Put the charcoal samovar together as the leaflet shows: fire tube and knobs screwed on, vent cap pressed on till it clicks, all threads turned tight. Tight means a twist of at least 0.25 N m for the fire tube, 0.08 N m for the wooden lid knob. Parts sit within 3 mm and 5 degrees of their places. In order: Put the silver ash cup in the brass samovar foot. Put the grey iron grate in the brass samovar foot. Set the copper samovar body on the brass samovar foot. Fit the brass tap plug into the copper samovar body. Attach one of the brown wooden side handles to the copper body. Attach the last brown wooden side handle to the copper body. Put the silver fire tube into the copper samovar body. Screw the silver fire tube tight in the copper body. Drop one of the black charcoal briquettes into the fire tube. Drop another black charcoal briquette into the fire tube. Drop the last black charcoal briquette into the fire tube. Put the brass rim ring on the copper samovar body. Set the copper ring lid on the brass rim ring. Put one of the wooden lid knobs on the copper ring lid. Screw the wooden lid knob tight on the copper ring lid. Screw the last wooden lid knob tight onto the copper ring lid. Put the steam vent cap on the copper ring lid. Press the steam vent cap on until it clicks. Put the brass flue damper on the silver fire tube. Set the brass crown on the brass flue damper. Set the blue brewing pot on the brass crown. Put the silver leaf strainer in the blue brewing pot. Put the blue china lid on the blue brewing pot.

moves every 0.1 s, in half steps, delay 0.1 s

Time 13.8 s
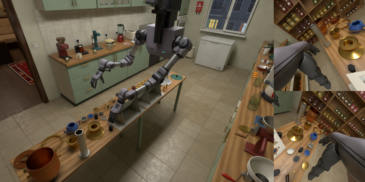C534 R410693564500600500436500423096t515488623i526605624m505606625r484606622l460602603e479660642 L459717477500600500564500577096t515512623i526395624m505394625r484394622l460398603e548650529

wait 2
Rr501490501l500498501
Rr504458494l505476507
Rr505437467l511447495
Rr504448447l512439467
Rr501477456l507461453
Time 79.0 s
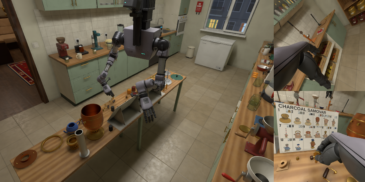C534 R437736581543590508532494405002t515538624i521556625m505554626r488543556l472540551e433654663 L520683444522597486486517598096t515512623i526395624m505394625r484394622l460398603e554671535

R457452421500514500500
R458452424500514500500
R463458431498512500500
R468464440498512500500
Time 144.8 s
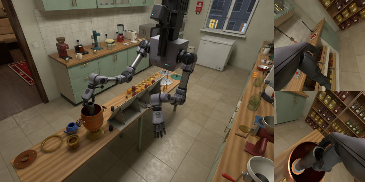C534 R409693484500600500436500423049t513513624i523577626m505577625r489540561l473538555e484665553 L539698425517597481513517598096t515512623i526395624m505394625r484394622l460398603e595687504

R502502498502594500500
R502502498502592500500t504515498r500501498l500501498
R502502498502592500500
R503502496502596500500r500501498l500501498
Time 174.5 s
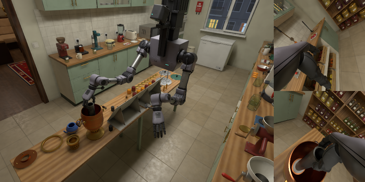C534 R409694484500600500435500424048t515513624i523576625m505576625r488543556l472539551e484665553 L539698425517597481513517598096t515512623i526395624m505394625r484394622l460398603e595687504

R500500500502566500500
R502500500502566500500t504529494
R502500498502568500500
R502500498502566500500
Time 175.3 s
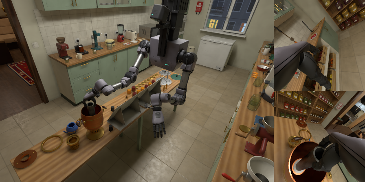C534 R409694484500600499401500514048t514514624i523576625m505576625r488543555l472540551e487654540 L539698425517597481513517598096t515512623i526395624m505394625r484394622l460398603e595687505

R502500500502532500500
R504500503t508527495
hold
Rt507526495i499486497
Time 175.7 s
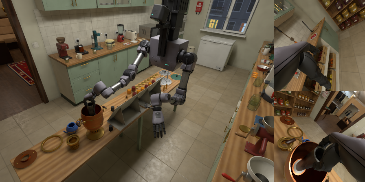C534 R409694484499600500406499533047t514514624i523576625m505577625r488543555l472540551e486650538 L539698425517597481513517598096t515512623i526395624m505394625r484394622l460398603e595687504

Rt504516498i499492499m500491498
R502500500502500498500t500503500i500498500m500498500
R502500500500498498500t499500500i500501500m500501500
Rt499499500
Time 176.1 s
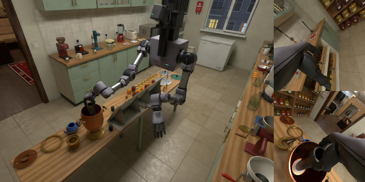C534 R409694484500600500405500533049t514513624i523577626m505578626r488543555l472540551e486650538 L539698425517597481513517598096t515512623i526395624m505394625r484394622l460398603e595687504

R502500500502482500500m500501500
R502502498502444500500t499499500i500501500
R502502500500414498500t499496500i500503500m500504500
R502502502500402500500t500493500i501508500m500507500r500498504l500499503
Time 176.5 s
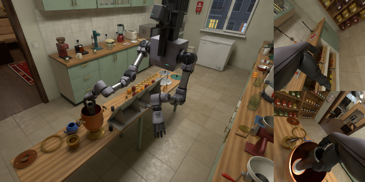C534 R409694484500600501400500505053t514512624i523579625m505580626r488543555l472540551e489659543 L539698425517597481513517598096t515512623i526395624m505394625r484394622l460398603e595687504

R500500500500400500500t501495500i501508500m500508500r500499505l501498505
R500500500500400500500t501498500i501505500m500504500r500499505l501498507
R498498500498402500500r500499506l500499505
R500500500498402500500t501501500r500499505l500500503
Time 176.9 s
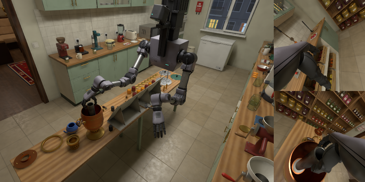C534 R409694484500600501424500435066t514506624i524587626m505587626r488542561l473537557e484665553 L539698425517597481513517598096t515512623i526395624m505394625r484394622l460398603e595687504

R500500500498402498500r500499504l500500502
R500498500500400498500
R500498502500406498500t500503500i500498500m500497500r500500501
R500498502498418498500t500506500i499494500m500494500r500500501
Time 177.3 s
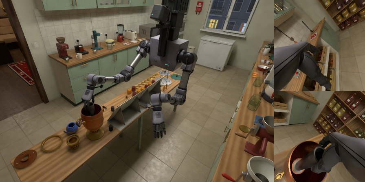C534 R409694484498600501489501401065t515507624i524587626m505587626r489540565l473537559e471657556 L539698425517597481513517598096t515512623i526395624m505394625r484394622l460398603e595687504

R500498502498428498500t500509500i499491500m500491500
R500498502500444498500t500510500i499490500m500495500
R500498500500474498500t500498500i500495500m500495500
Rt500502500i500499500
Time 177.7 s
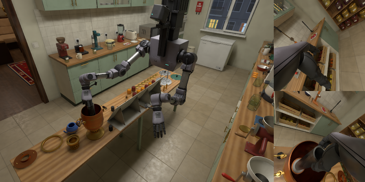C534 R409694484499600500533500406052t516512625i523578626m505579626r489540566l473537560e464645552 L539698425517597481513517598096t515512623i526395624m505394625r484394622l460398603e595687504

R500500498500502498500t500514498i500494499m500493498r500500498l500500498
Rt501526496i499489498m500489497r500500497
R500500500500502500500t502530494i499487497m500488496l500500497
Rr500500497
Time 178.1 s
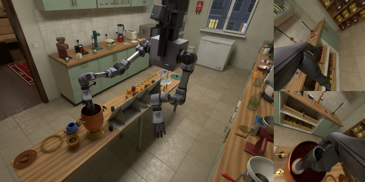C534 R409694484500600500535500406048t515513624i523576625m505576625r489540564l473537558e463643552 L539698425517597481513517598096t515512623i526395624m505394625r484394622l460398603e595687504

Rt503531493i499484497m500486496r500500497l500500498
Rl500500498
R500498498500512500500r500500497l500500498
R500498498500540500500
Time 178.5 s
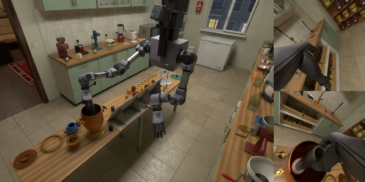C534 R409694484500600500533500406048t514513624i523576625m505576625r489540561l473537555e464645552 L539698425517597481513517598096t515512623i526395624m505394625r484394622l460398603e595687504

R500500498500560500500t505531493r500501497l500501498
R498500498500568500500t509530493i499486497l500501498
R500500500500488500500t513530494r500501498l500501498
Rt516530494r500501498l500501498
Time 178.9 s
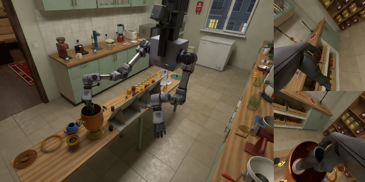C534 R410694484500600500499500400048t508513624i523574625m505576625r488541558l473538553e468654555 L539698425517597481513517598096t515512623i526395624m505394625r484394622l460398603e595687504

hold
R504500501t503530494m500487496r500501499l500501499
hold
R500500500500500500500
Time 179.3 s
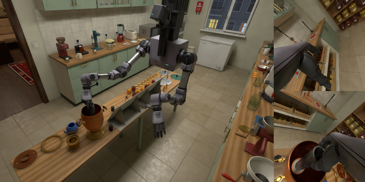C534 R409694484500600500516500401048t517513624i523576625m505575625r488542556l472539551e467651554 L539698425517597481513517598096t515512623i526395624m505394625r484394622l460398603e595687504

hold
hold
Rt503529494l500501500
Rt502525495i499487498m500489497
R502500500t501510499i500495499m500495499
R504500501500498500500t500499500i500501500m500501500l500499500
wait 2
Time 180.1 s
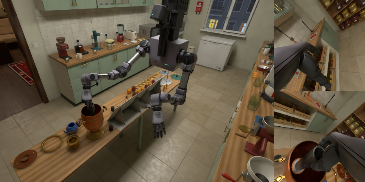C534 R409694484499600500517500401051t516511624i523578625m505577625r488543556l472540551e467651554 L539698425517597481513517598096t515512623i526395624m505394625r484394622l460398603e595687504

R502500500500526498500t501500500i500501500m500501500
R500500500500560498500t499502500i500499500r500498507l500498506
R500502502500576500500t499515498i500494499m500493498r500498509l501498508
R498502502500578502500t501533493i499485497m500484495r500499506l500499505
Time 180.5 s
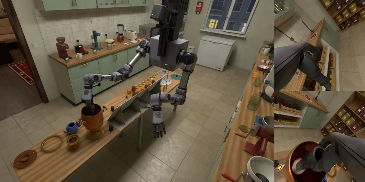C534 R410694484501600501488501401052t516511624i523578625m505579625r488541559l473538554e471657556 L539698425517597481513517598096t515512623i526395624m505394625r484394622l460398603e595687504

R500500500500556502500t505547485i498476495m500477492r500501499l500501499
R500498500500524500500t508546484i498476494m500477492r500500497l500500498
Rt512547484i498476494m500475492r500500497l500500498
R498498502502504502500t513547484r500501497l500500498
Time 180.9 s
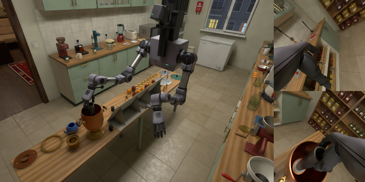C534 R410694484501600500457500410047t509515624i523576625m505577625r489541560l473538556e479664556 L539698425517597481513517598096t515512623i526395624m505394625r484394622l460398603e595687504

Rt514547484r500501497
R498500502500500500500
R498500502500466500500t515547483r500501498l500501498
R498500500500424500500
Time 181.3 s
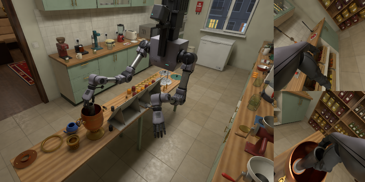C534 R409694484500600501466500406047t514514624i523576625m505576625r488542557l473538553e477663556 L539698425517597481513517598096t515512623i526395624m505394625r484394622l460398603e595687504

R500500500500408500500
R506500499500412498500t501547483i498475493m500478492r500500499l500501499
R508500499500422498500t495545484i498472493l500501499
R506500503498452498500
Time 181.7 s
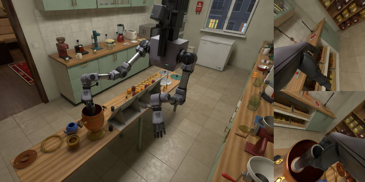C534 R409694483500600501527501404044t528517624i523579625m505572625r488543556l472540552e465646552 L539698425517597481513517598096t515512623i526395624m505394625r484394622l460398603e595687504

R503500505498482500500t491544484m500483493
hold
R502500502t489544484i498471492
Rt491533491i498479496m500488496
Rt497510499i500494500m500496499
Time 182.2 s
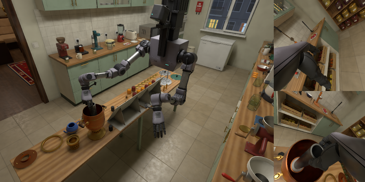C534 R409694484500600500532500405044t527517624i523579625m505572625r488543556l472540551e464644552 L539698425517597481513517598096t515512623i526395624m505394625r484394622l460398603e595687504

R502500502500492500500t501500500i500501500m500501500
Rt501499500
R502500502500492500500t500501500i500499500
R502500502500492500500t487512499i500495499m500496499r500497509l501498508
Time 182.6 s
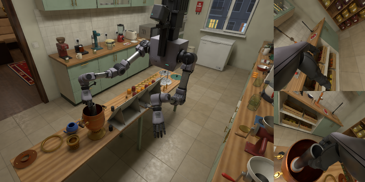C534 R409694484499600500536500407048t529515624i524582626m505574625r488543556l472540551e463643551 L539698425517597481513517598096t515512623i526395624m505394625r484394622l460398603e595687504

R502500502500492498500t488522497i499489499m500490498r500498507l501498506
Rt492531493i499484498m500485496r500499503l500499502
R504500501500500500500t503530492i499483498m500485495r500500497
R504500501t506528492r500500497
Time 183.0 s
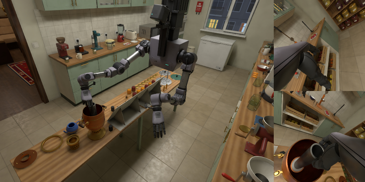C534 R409694484500600500538500407043t517519625i524581625m505572625r489541561l473538555e463641551 L539698425517597481513517598096t515512623i526395624m505394625r484394622l460398603e595687504

Rt507526493m500487495r500501497l500501498
R504500501502500498500t507524494i498485498m500488496l500501498
Rt507521495i498488499m500489497r500501498l500501498
Rt506518496i498490499m500492498r500501498l500501498
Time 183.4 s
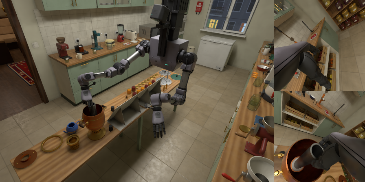C534 R409694484500600501538501407043t519519625i524581625m505572625r488542558l472539553e463641551 L538698425517597481513517598096t515512623i526395624m505394625r484394622l460398603e595687504

Rt505516497i498491499m499493498l500501498
R504502501500508500500t503513497i498492499m499494498r500501499
R504502501500532500500t503512498i498491499
R504502501500556498500t503512498i498491499m499494498
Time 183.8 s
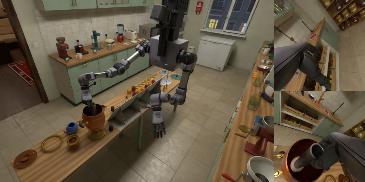C534 R409694484499600501528501404043t518519625i524581625m505572625r488543556l472540551e465646553 L538698425517597481513517598096t515512623i526395624m505394625r484394622l460398603e595687504

R504502501498566498500t505515497i498491499m499493498
R506502499498568500500t507515497i498491499m499494498
R509502497500568500500t507513498i498492500m499499500
R511502494498568498500t505508499i499497500m500502501
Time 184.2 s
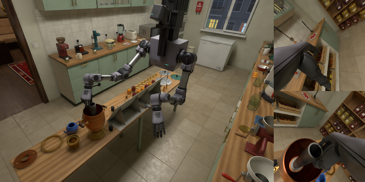C534 R408694485499600501485501401035t515521624i523577625m505566623r488543556l472540551e471658557 L538698425517597481513517598096t515512623i526395624m505394625r484394622l460398603e595687504

R510502492498568498500t504505499i499500500m500503501
R510502492498568500500t501503500i500504500m500503501r500500501l500500501
R510502490498568500500t502499500i500499500m500506501r500497510l501498508
R510502490498568500500i500498500m500506501
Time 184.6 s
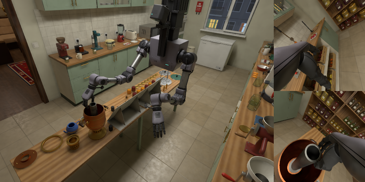C534 R408694486500600501440501420039t509519624i523577625m505569624r488543557l472540552e480665556 L538698425517597481513517598096t515512623i526395624m505394625r484394622l460398603e595687504

R510502490500554500500t508500501r500498507
R510504490500528500500r500500502
Rt511502501
Rt512504501
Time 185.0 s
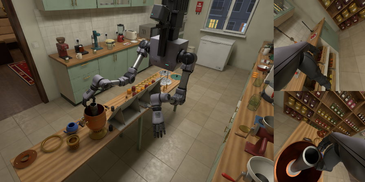C534 R408694485500600501419501441044t507516624i523574625m505574625r489540566l473538559e486665552 L538698425517597481513517598096t515512623i526395624m505394625r484394622l460398603e595687504

Rt514506500
R503500496500500500500t515507500
Rt516507500
Rt514507500
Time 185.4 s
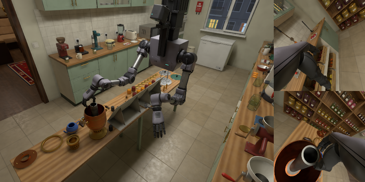C534 R408694487500600502420501441043t512516624i523574625m505574625r489540566l473538559e485665552 L539698425517597481513517598096t515512623i526395624m505394625r484394622l460398603e595687504

Rt514508500
hold
Rt511508499
hold
hold
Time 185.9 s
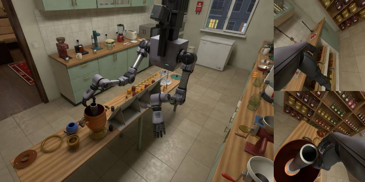C534 R408694487500600502420501441041t517519625i523574625m505574625r489540566l473538559e485665552 L538698425517597481513517598096t515512623i526395624m505394625r484394622l460398603e595687504

R506502491t509507499
R503502492t508507499
R503502494
R503502496t507507499
R503502496
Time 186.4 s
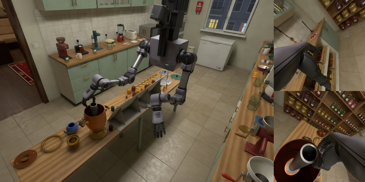C534 R407694487500600502420501441040t517519625i523574625m505574625r489540566l473538559e485665553 L538698425517597481513517598096t515512623i526395624m505394625r484394622l460398603e595687504

R503500494
R503498494t507507499
R503498494
R503498494t506507499
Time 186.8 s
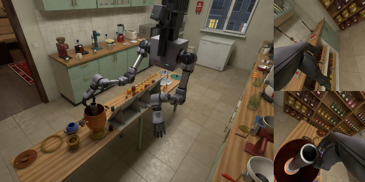C534 R407694489500600502420501441040t516519625i523574625m505574625r489540566l473538559e485666554 L539698425517597481513517598096t515512623i526395624m505394625r484394622l460398603e595687504

R503498494
R501498494
R501496494t505506499
R501496496
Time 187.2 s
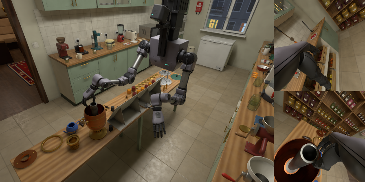C534 R407694490500600502419501441040t517520624i523574625m505574625r489540566l473538559e485667554 L539698425517597481513517598096t515512623i526395624m505394625r484394622l460398603e595687504

R501498496
R501498496t504506499
Rt503505499
Rt502505499
Rt502504500
Rt501503500
hold
Rt500502500
hold
Rt500501500
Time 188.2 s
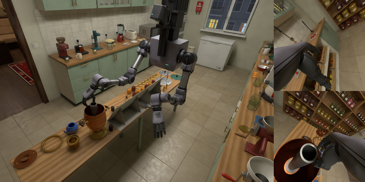C534 R407694490500600502419501441038t516521624i523574625m505574625r489540566l473538559e485667555 L539698425517597481513517598096t515512623i526395624m505394625r484394622l460398603e595687504

hold
Rt501501500
R500498498t501500500
R504498501t501496500i500504500m500504500
R509498506t501491500i501507500m500507500
R513500508t501486499i501510500m500510500
R513502508t500485499i501511500m500511500
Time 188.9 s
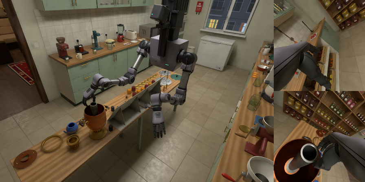C534 R408694490500600501419500441049t516515625i523579625m505579625r489540566l473538559e486668555 L539698425517597481513517598096t515512623i526395624m505394625r484394622l460398603e595687504

R509502508t499489500i501509500m500509500
R509500506t499495500
R508498501500494500500
R507500495500484500500i500501500
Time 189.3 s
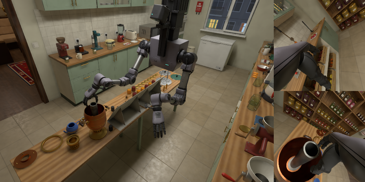C534 R410694491500600501419500441072t515503624i524589625m505590625r489540566l473538559e488670556 L539698425517597481513517598096t515512623i526395624m505394625r484394622l460398603e595687504

R508500489500476500500
R511498486498470500500
R511496484498466498500
R511498484498466498500
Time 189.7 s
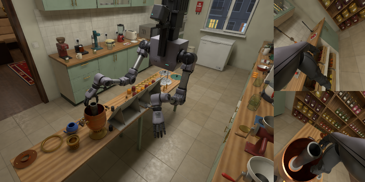C534 R412694489500600500432500426072t515503624i524590625m505590625r489540566l473538559e486669557 L539698425517597481513517598096t515512623i526395624m505394625r484394622l460398603e595687504

R511498486498470500500
R511498486498470500500
R508498487500474500500
R506498491500480500500
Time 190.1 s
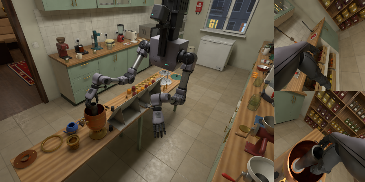C534 R415693486500600500452500412072t515503624i524590625m505590625r489540566l473538559e483668557 L539698425517597481513517598096t515512623i526395624m505394625r484394622l460398603e595687504

R505498495
hold
hold
R500500500500498500500
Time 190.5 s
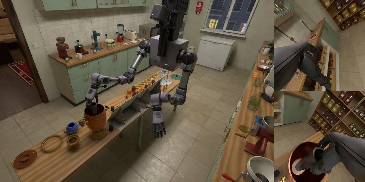C534 R415693485500600500457500409072t515503624i524590625m505590625r489540566l473538559e483667557 L539698425517597481513517598096t515512623i526395624m505394625r484394622l460398603e595687504

hold
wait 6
R502502500
hold
hold
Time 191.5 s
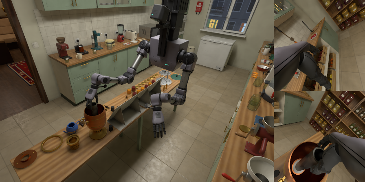C534 R416693485500600500458500409072t515503624i524590625m505590625r489540566l473538559e483667557 L539698425517597481513517598096t515512623i526395624m505394625r484394622l460398603e595687504

hold
R500498502t500505500i500497500m500497500
R499498504t500507500i499495500m500495500
R500498502i499495500m500495500
Rt500506500i499495500m500495500
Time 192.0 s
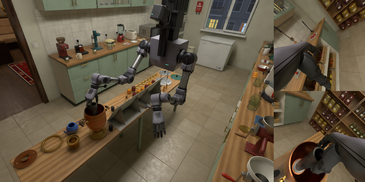C534 R416693485500600500458500409066t515507624i524587625m505587625r489540566l473538559e483667557 L539698425517597481513517598096t515512623i526395624m505394625r484394622l460398603e595687504

Rt500505500i500495500m500495500
Rt500505500i500495500m500495500
Rt500504500i500495500m500495500
Rt500499500i500495500m500495500
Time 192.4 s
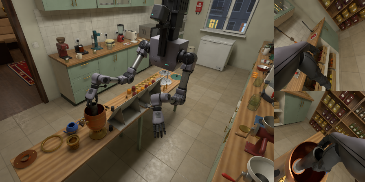C534 R416693485500600500458500409052t515513624i524580625m505581625r489540566l473538559e483667557 L539698425517597481513517598096t515512623i526395624m505394625r484394622l460398603e595687504

Ri500495500m500499500
Rt500508500i500497500m500496499
Rt501527495i499489498m500488496r500501498l500500498
R500500502t503542488i498480496m500480494r500500497
Rt504545484i498477494m500478492l500500498
